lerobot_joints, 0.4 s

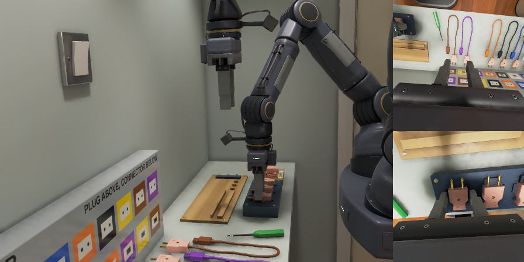R joints -26 45 7 109 -34 42 60, 383 0 52, 0 0 -100, 0 -100 0, 42. L joints -15 7 -9 87 -19 88 7, 413 270 326, -1 0 -100, 0 100 0, 30. Torso joints 514. Base. Camera 269 1054 417, 25 -95 -18, -97 -25 -5
{"right_j1.pos": -26.0, "right_j2.pos": 45.2, "right_j3.pos": 7.3, "right_j4.pos": 108.6, "right_j5.pos": -33.6, "right_j6.pos": 42.4, "right_j7.pos": 59.8, "right_grip.pos": 38, "left_j1.pos": -14.8, "left_j2.pos": 7.4, "left_j3.pos": -9.4, "left_j4.pos": 87.2, "left_j5.pos": -18.6, "left_j6.pos": 87.8, "left_j7.pos": 6.6, "left_grip.pos": 27, "t1.pos": 513.9, "forward.pos": 0.0, "left.pos": 0.0, "turn_left.pos": 0.0}

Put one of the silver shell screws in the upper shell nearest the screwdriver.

{"right_j1.pos": -25.9, "right_j2.pos": 44.6, "right_j3.pos": 7.5, "right_j4.pos": 108.5, "right_j5.pos": -33.4, "right_j6.pos": 43.0, "right_j7.pos": 59.5, "right_grip.pos": 38, "left_j1.pos": -14.8, "left_j2.pos": 7.4, "left_j3.pos": -9.4, "left_j4.pos": 87.3, "left_j5.pos": -18.6, "left_j6.pos": 87.7, "left_j7.pos": 6.7, "left_grip.pos": 27, "t1.pos": 514.3, "forward.pos": 0.0, "left.pos": -0.1, "turn_left.pos": 0.0}
